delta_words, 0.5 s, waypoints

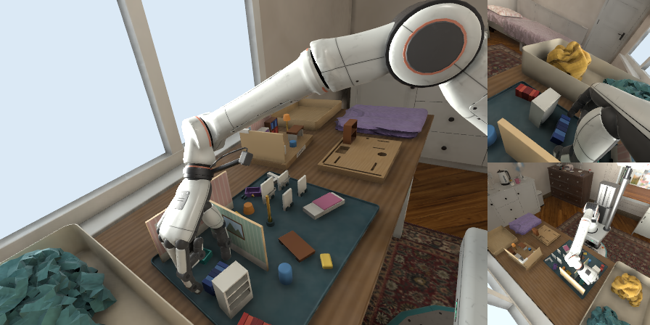R -134 445 371, 17 98 -12, -57 0 -82, 47, tips 21 19 176, 21 113 178, 9 62 105, -14 57 94, -30 56 85. Base. Camera 486, -7 47 88, 99 14 0

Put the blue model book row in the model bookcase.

R right 0 close 14t500509500i500490500m500500499r500500499l500500500 B500500500
